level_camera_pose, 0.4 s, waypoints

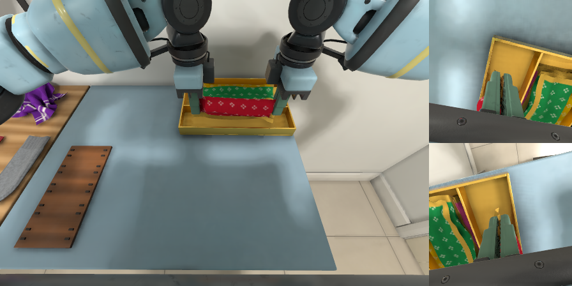R 148 297 314, 0 100 0, 0 0 -100, 3. L -45 296 317, 1 100 0, 0 0 100, 4. Base. Head 0 54. Camera 372, 0 81 58, 100 0 0
R537574329500600500500500400003 L489574329501600500500500600004 B500500500 E500500

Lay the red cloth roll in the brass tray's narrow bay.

R540577330500600500500500400000 L492577331501600500500500600000
